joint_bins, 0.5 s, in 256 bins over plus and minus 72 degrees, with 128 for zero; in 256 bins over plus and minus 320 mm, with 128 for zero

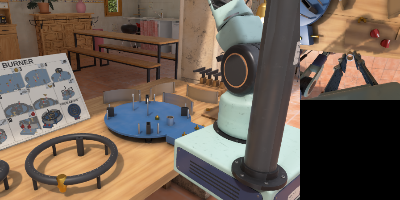R joints 15 41 -50 112 42 47 62, 298 -368 96, 0 -1 -100, 49 -87 1, 26. Torso joints 379. Base. Camera -263 520 462, 73 -59 -34, -62 -78 0

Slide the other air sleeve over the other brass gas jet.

89 119 121 138 123 128 165 2 128 128 128 128
